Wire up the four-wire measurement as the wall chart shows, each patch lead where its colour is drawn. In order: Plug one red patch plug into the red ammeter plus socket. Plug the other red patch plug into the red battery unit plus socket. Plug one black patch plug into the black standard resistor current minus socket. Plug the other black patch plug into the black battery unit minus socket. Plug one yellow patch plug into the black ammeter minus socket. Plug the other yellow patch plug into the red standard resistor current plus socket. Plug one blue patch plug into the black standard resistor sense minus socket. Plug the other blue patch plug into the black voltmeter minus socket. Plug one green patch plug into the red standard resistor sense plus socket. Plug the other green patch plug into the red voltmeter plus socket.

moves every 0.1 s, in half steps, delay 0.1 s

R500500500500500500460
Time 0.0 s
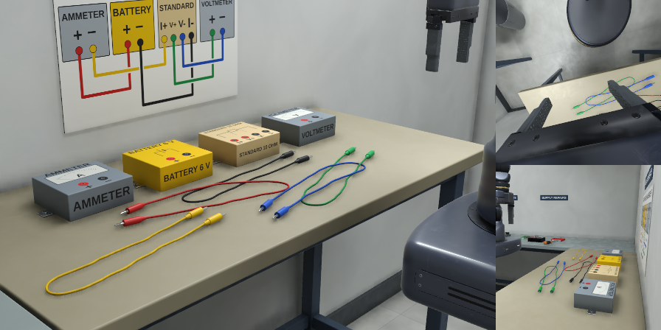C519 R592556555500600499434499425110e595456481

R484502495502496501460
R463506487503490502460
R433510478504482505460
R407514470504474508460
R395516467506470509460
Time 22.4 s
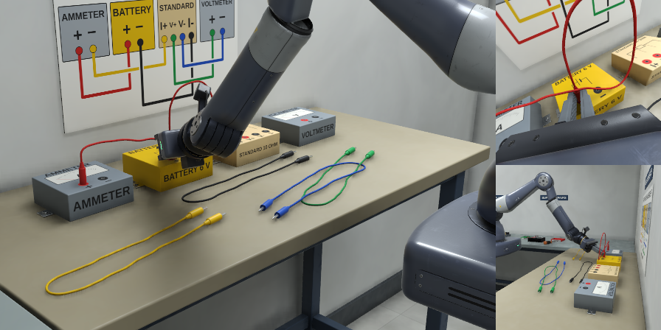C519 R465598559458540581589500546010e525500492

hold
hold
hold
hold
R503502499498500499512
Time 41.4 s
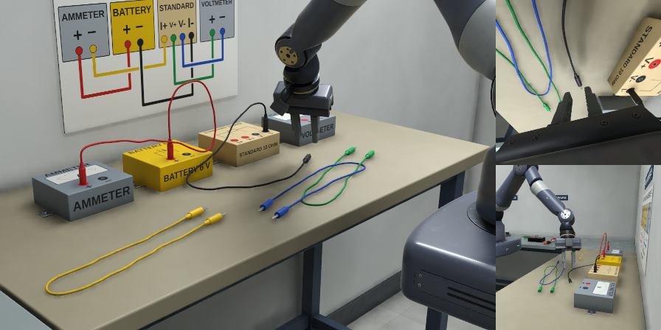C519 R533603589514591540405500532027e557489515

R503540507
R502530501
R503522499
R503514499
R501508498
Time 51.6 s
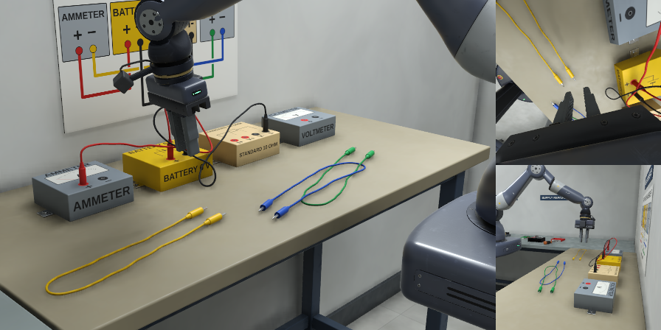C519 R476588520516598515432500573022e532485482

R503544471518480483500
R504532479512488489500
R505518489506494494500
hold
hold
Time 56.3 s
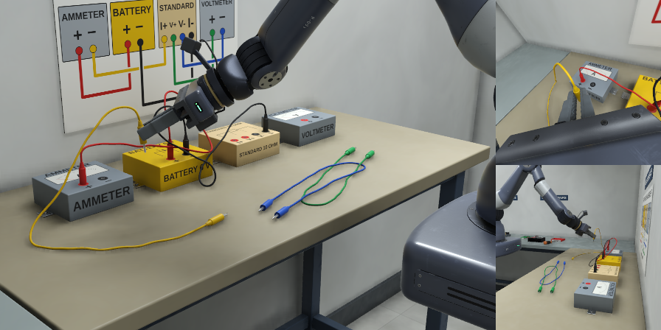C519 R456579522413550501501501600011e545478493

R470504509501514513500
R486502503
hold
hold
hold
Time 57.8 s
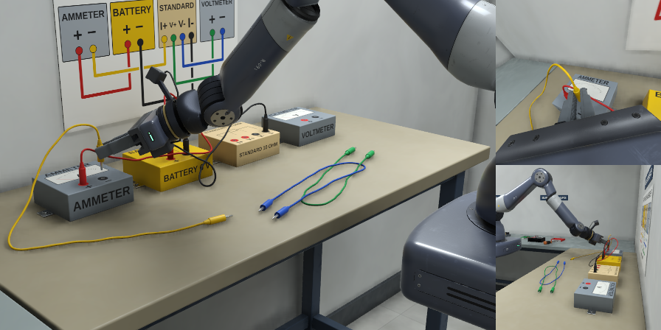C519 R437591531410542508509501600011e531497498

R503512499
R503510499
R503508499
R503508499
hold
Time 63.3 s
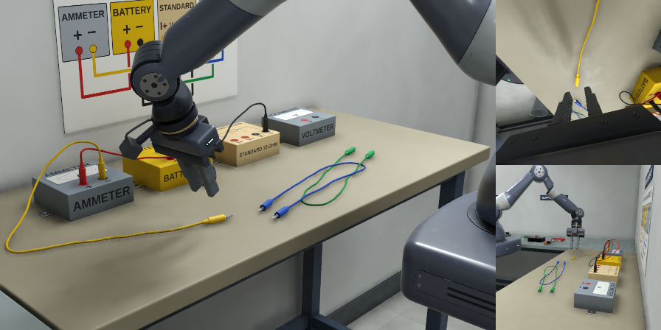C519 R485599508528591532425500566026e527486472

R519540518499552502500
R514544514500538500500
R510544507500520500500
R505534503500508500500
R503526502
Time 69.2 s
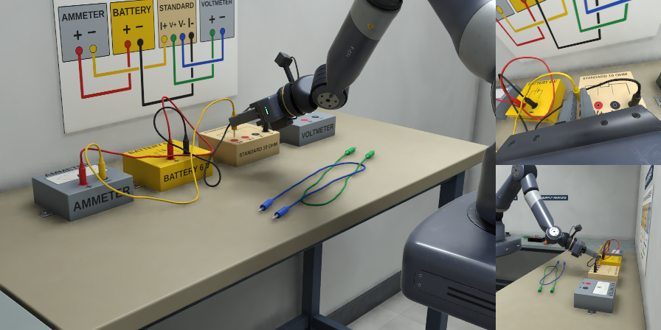C519 R494593590421542544549501587010e561496523

R501508498
R501508498
R501508498
R501506498
hold
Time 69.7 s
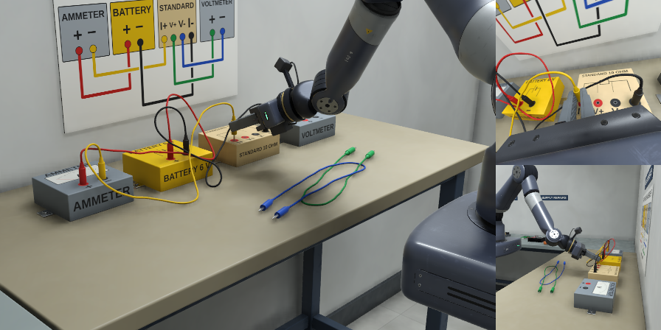C519 R494595590421542544549501587010e560498524

hold
hold
R500510500
R500518500
R500522500
R500524500
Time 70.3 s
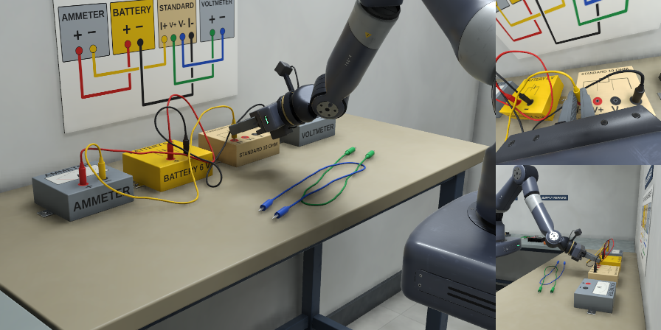C519 R494597590421542544549501587010e560499525

R500528500
R500532500
hold
R500522500
R500512500
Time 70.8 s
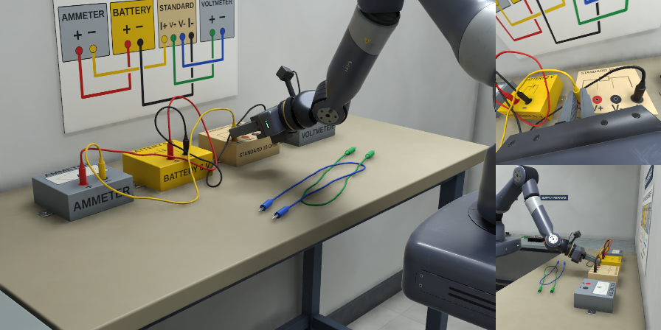C519 R494598590420539545549501587010e560501526

R500504500
R501502498
hold
hold
R500502500498500496512
hold
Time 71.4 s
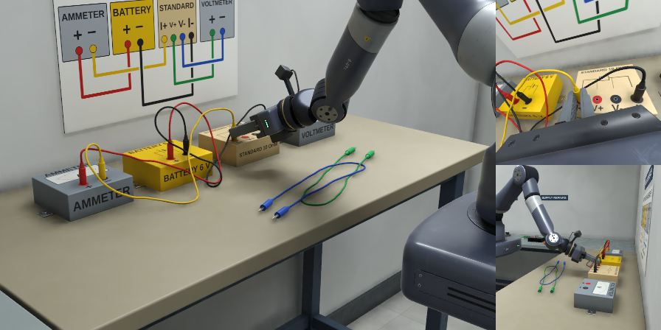C519 R494598590420541545549501587010e560500525

hold
R501498498
R513490492498496499500
R531482482498490496500
R545470475496484488500
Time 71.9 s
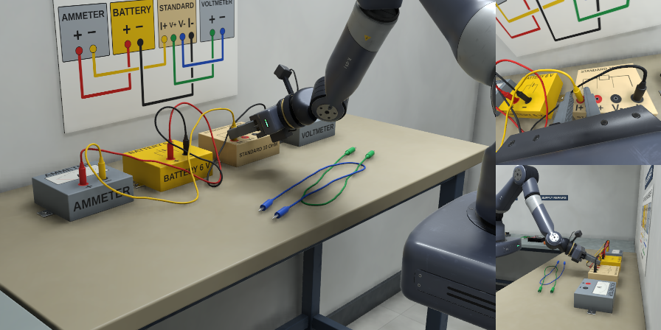C519 R495598589421543543548501588022e560499525

R554458469489480473500
R555452467485478464500
R546456470485478461500
R537462477486476460500
R529468478491468458500
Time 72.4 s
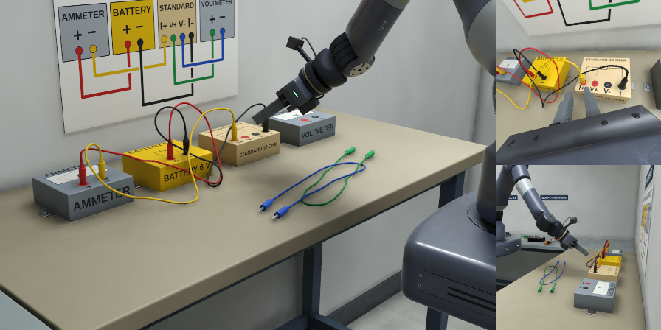C519 R508588581428565523531501595022e570484518

R523474477495456461500
R519482474497448465500
R514488476500442467500
R508490474503438471500
R503492473506434473500
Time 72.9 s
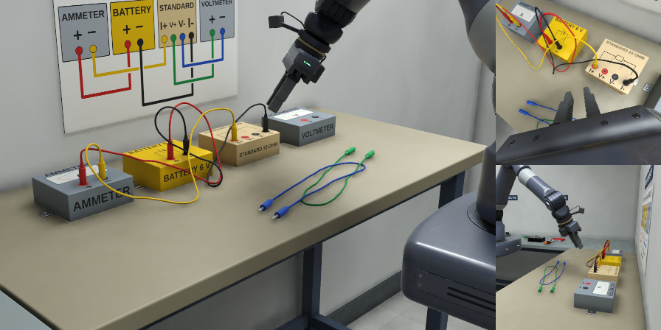C519 R513581575451587495489500599022e569481514

R502494472510430478500
R500498474510430481500
R500498474514428483500
R497498472514426486500
R497498472515424488500
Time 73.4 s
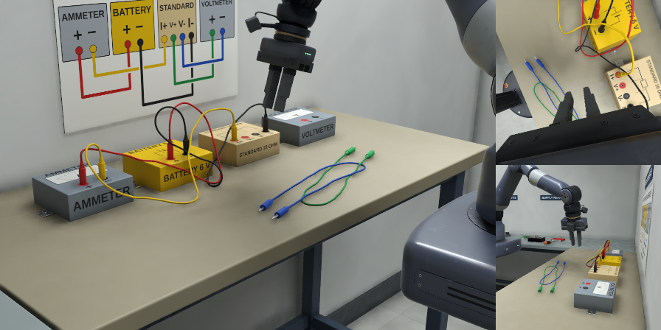C519 R514580568480596481430500572022e562484514

R498500474515424491500
R498500474518422495500
R499500473517422497500
R499500473516420498500
R499502473513418502500
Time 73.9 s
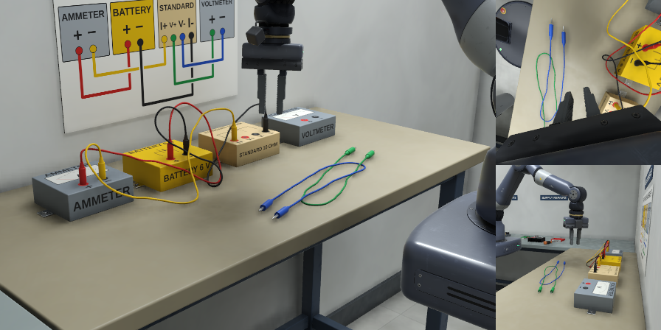C519 R513581561499599489400500506022e556481507

R499502473512418503500
R498502474511418505500
R498502474508416506500
R498502474506416506500
R498502474504418505500
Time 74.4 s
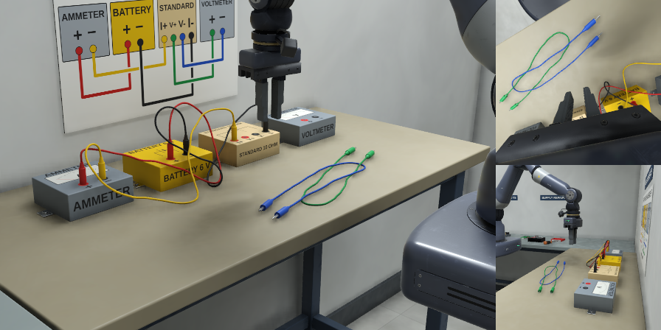C519 R512582554500600500426500433022e557475500

R499504476504418505500
R499504476503416507500
R499506476500414507500
R499508476499414509500
R499510476499418509500
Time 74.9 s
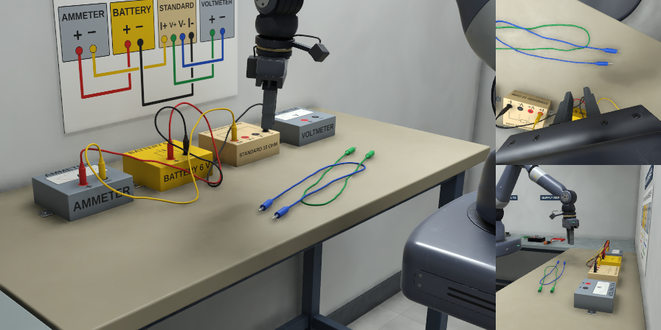C519 R511583548493600500496500400022e558472497

R502514472498420511500
R503518471494420513500
R505528467487422516500
R506536466482428519500
R508542469480444520500
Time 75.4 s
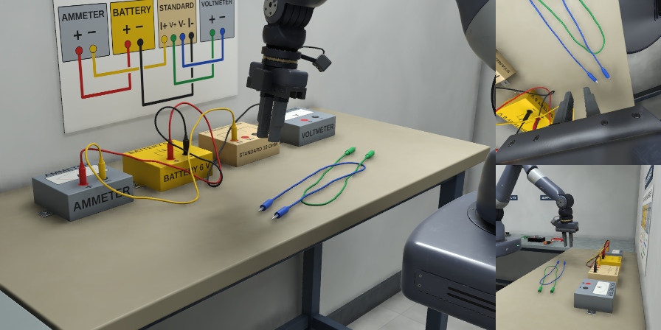C519 R511588540486598486566499425022e559473499

R510540473479458517500
R509532479481470511500
R505522484486480507500
R504510491492490504500
hold
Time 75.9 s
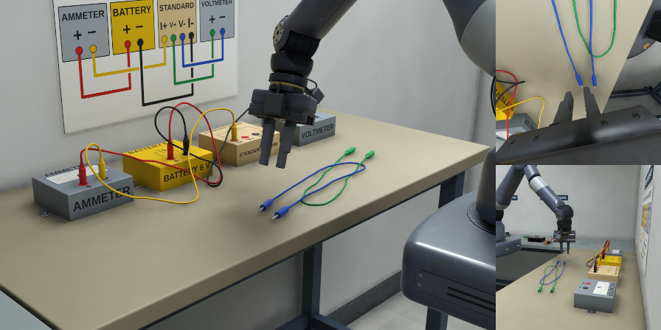C519 R513598533482591463589499455022e557482508

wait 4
R503500499
hold
hold
hold
R498508492500500500504
R494520484
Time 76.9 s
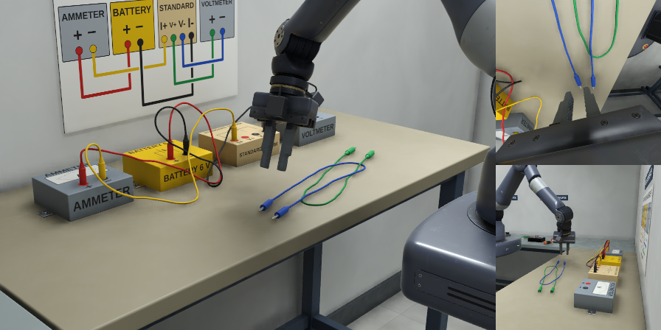C519 R513599533482590461590499456022e557482509

R491534477
R489544476502498501500
R492546483
R498540492
R501530498500500500500
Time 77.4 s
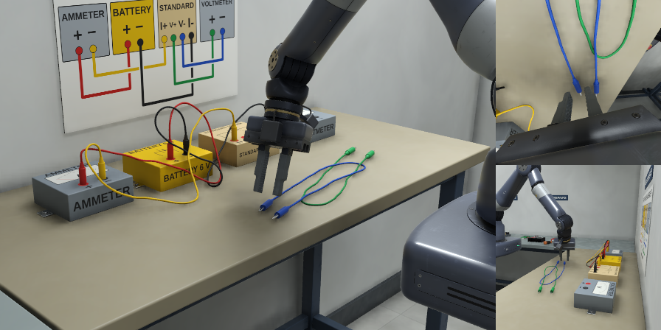C519 R511609528482591462590500457026e552487510

R501522498
R501514498
R503508499
hold
hold
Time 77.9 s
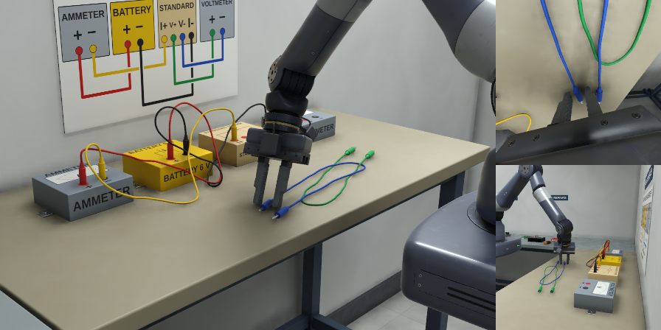C519 R511614528482590461590499457026e550490512

R502502501500500500474
hold
hold
hold
hold
hold
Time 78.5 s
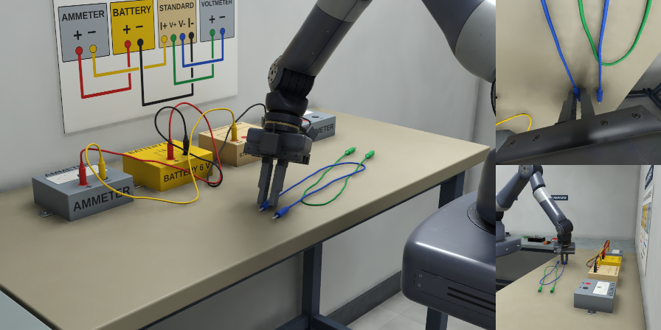C519 R511614528482590461590499457011e550491512

R501490498504498498500
R501466498509496497500
R500436507519494493500
R500412522532488488500
R497408534543484483500
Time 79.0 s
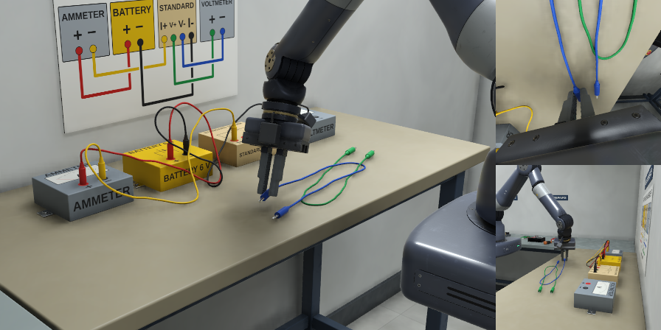C519 R511607529486594468591500459011e552484507

R495416544548482481500
R496432550550482483500
R498444554552482484500
R499456557552482486500
R502466559553482489500
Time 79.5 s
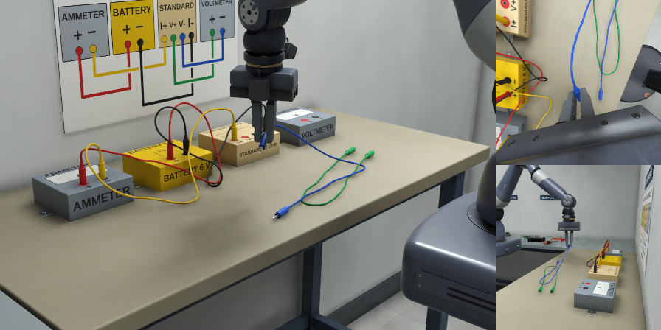C519 R509586541503599511597499475011e554471491

R505474561553480492500
R507480562553480492500
R506484564554480495500
R502490566553480496500
R500494569550480500500
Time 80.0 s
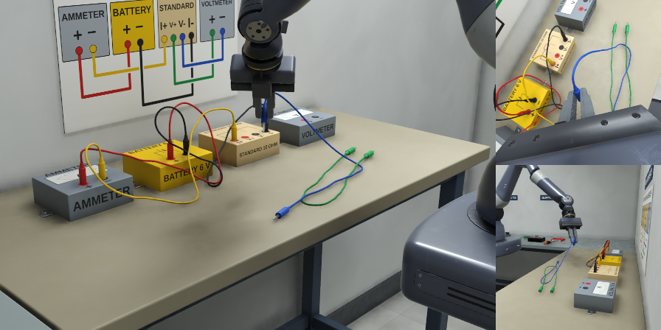C519 R510579558504582558600500493011e553470487

R494498575548480500500
R488502576544480503500
R478508577537482503500
R474512572527486503500
R477512557519490503500
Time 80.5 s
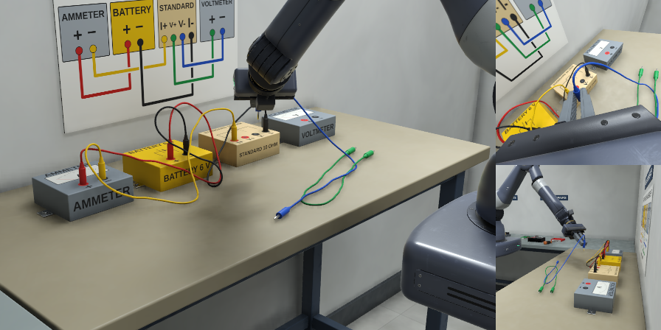C519 R506579578490552585599500512011e548478496

R486508539512494503500
R495502518
hold
hold
hold
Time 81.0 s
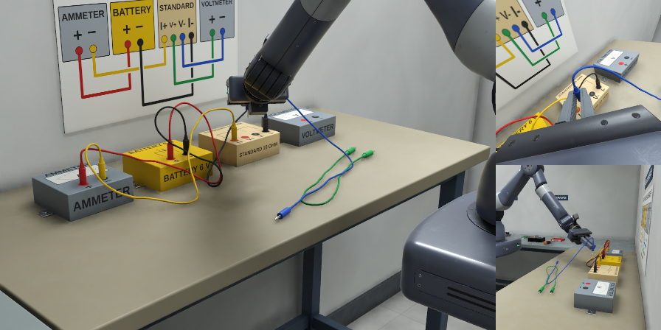C519 R502581587485543589599500517011e545485502

hold
R508500520
R515500543501500498500
R518506560
R516514559
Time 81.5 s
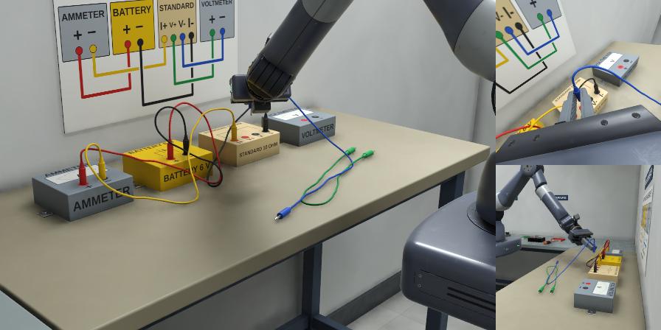C519 R504581593485543589599499517011e546486504

R515528543
R509536523
R504538508
R502532501
R501522498
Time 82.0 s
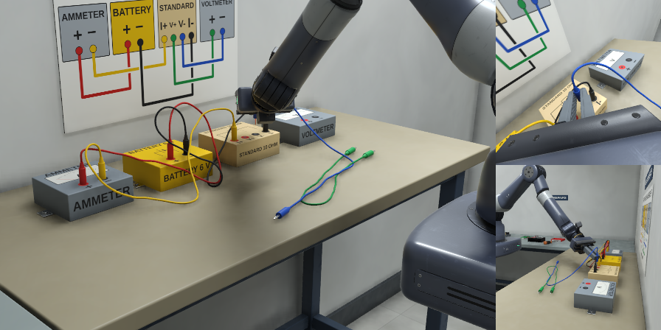C519 R506590601485543589599499517011e546494512

R501514498
R501512498
R503510499
R503510499
R501508498
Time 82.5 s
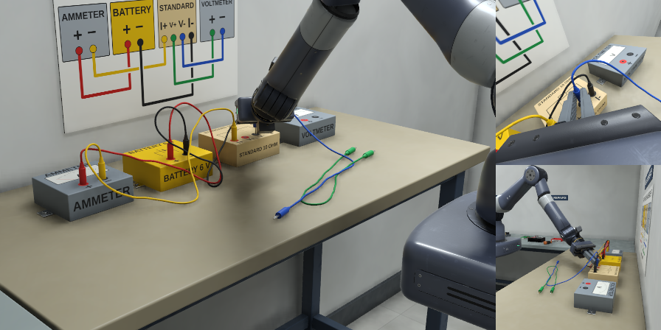C519 R506595601485543589599499517011e544498514

hold
R503500499
R503500499
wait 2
R503508499
R503516499
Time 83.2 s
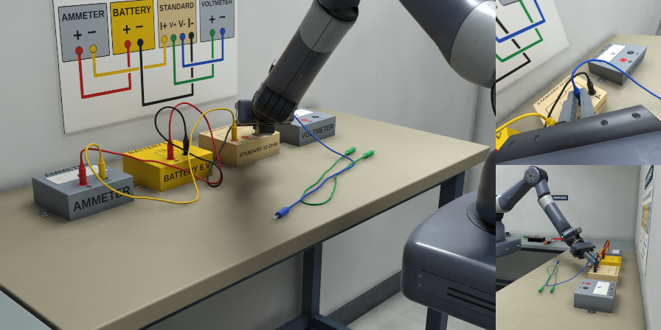C519 R506596601485543589599500517011e544499514

R503522499
R503522499
R503524499
R503526499
hold
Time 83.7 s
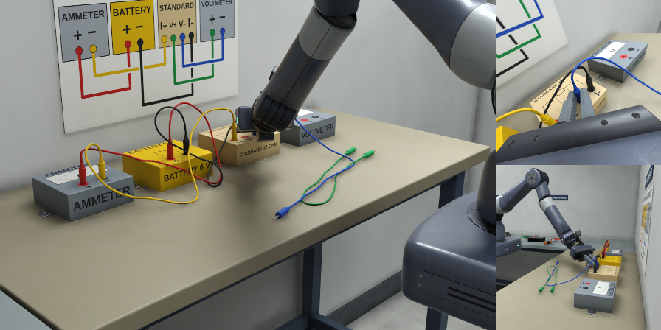C519 R506599601485541590599500517011e543501515

R503520499
R503512499
R503502499
R503500499
hold
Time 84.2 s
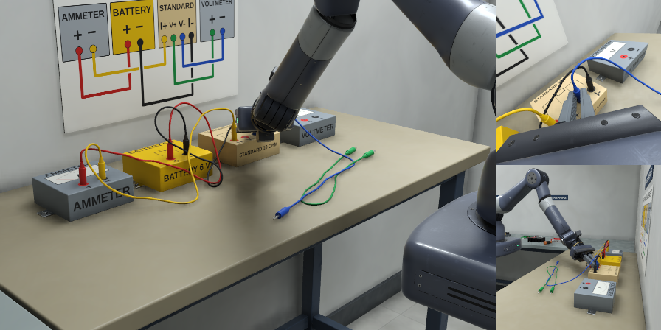C519 R506599601485542590599500517011e543501515

hold
hold
R503500499499500502512
hold
R503500499498500499500
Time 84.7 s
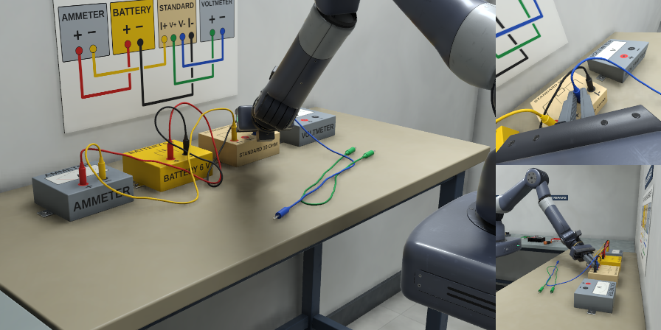C519 R506599601485542589599500517015e543501515

hold
R503490488
R506480466497502501500
R510466444487506498500
R514452432474510495500
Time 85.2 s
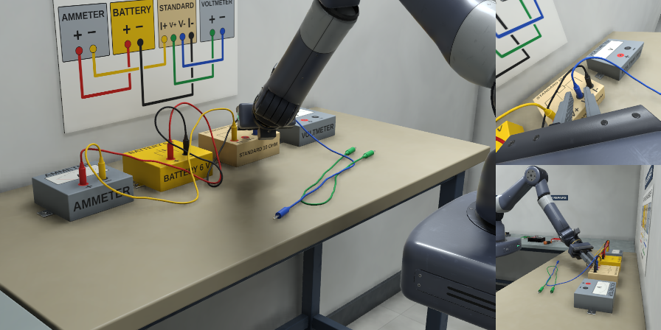C519 R507596596486545588599500516023e544498513

R514444428464514496500
R512452434462514496500
R511464443463514497500
R511472443461516498500
R512480438457518500500
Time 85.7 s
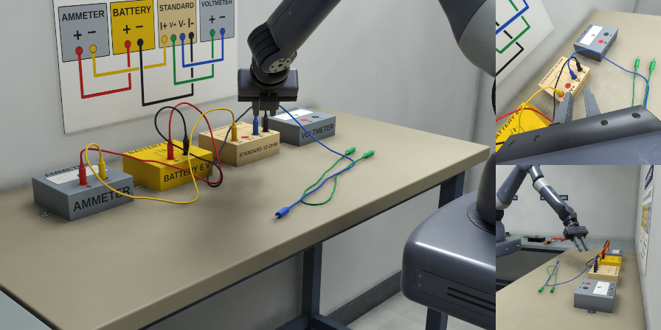C519 R510584579498571571600500503023e550479499

R512488431453520502500
R514496425450522503500
R514500421448524506500
R515504419446526510500
R516506417447526511500
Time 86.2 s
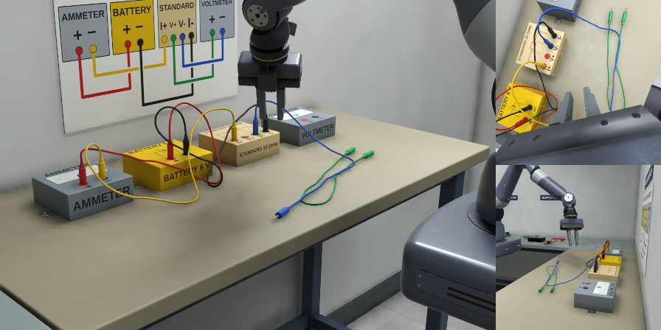C519 R514582559506595532598500482023e555472494

R516510417448526514500
R517516416448526516500
R519526417449526519500
R518536418451524520500
R515546431459522518500
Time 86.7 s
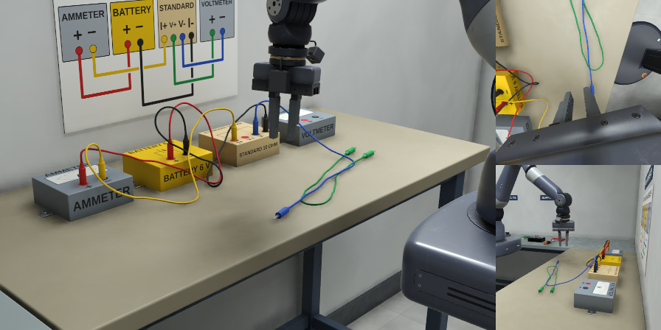C519 R518587537493599485591500459023e560471496

R512550441466518516500
R510544456475512512500
R507532471485508509500
R504516486
R502504497
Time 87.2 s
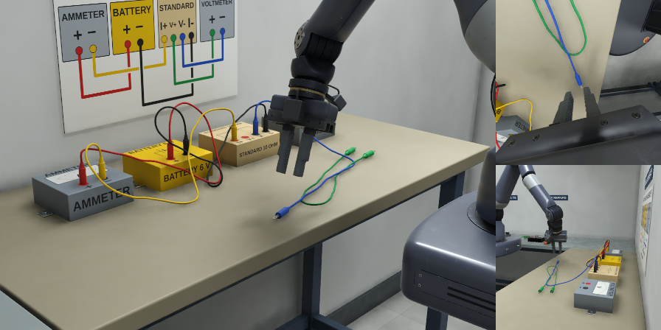C519 R520598524479591464585499447023e561476504

hold
hold
R498508492500500500504
R494520484
R490534479499498502500
R489544476
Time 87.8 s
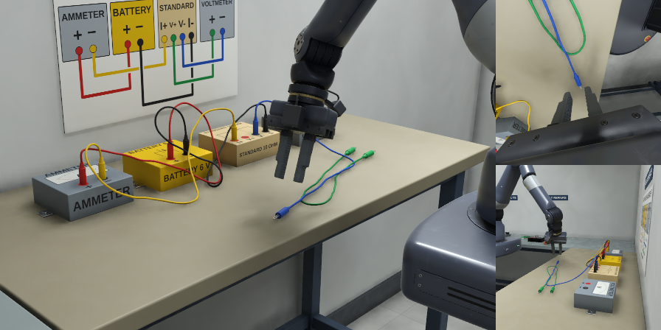C519 R519600523479591464585499448027e559477505

R492544483
R498540492
R501530498
R502522501
R500514500
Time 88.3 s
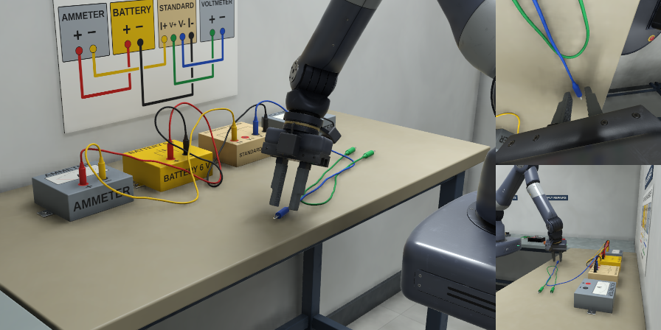C519 R517612519478590463586499448027e554484509

R500508500
R501504498
hold
hold
R503502499500500500474
hold
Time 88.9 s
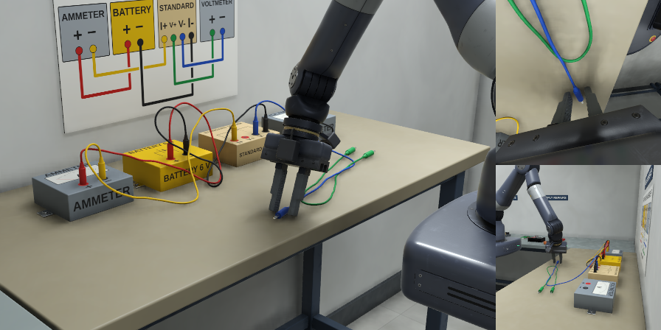C519 R517614519478590463586499448025e553485509

hold
hold
hold
hold
R501490498504498498500
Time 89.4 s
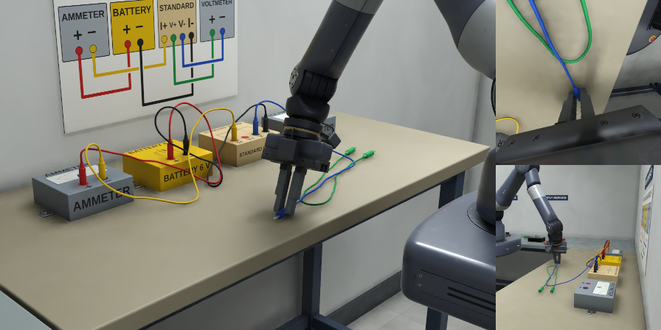C519 R518614519478590463586499448011e554485510

R500466500508496496500
R503436514518494490500
R509412537530488484500
R514408562540486479500
R516418580546484478500
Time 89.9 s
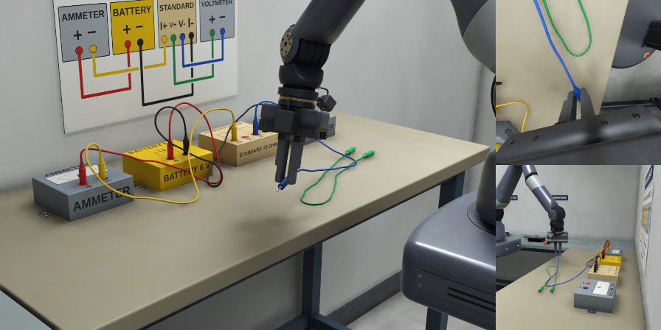C519 R519599525489597479589500455010e557475500

R519432594549484477500
R525444603549484480500
R532458607550484483500
R537468611549484484500
R539476612546484485500
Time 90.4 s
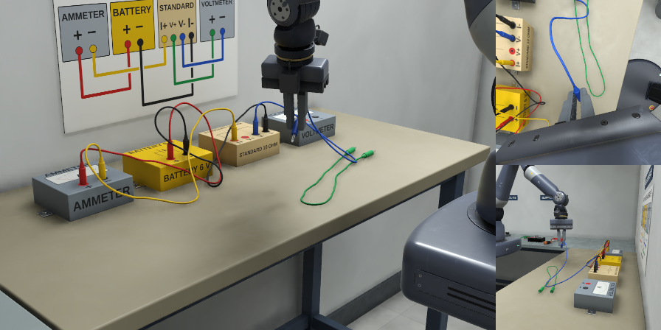C519 R525583552508597523595500469010e561468492

R542482614545484486500
R545488614543486490500
R543492612544486491500
R543494612543486493500
R537496611540486493500
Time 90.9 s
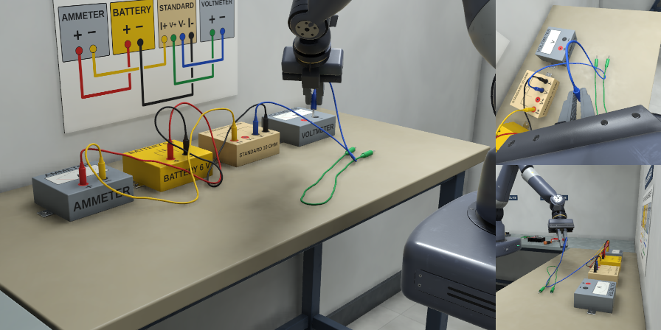C519 R536579583511578562598500483010e563471498

R527500611539484495500
R516504614541484496500
R503506608535486497500
R488510595529488500500
R479512575522490500500
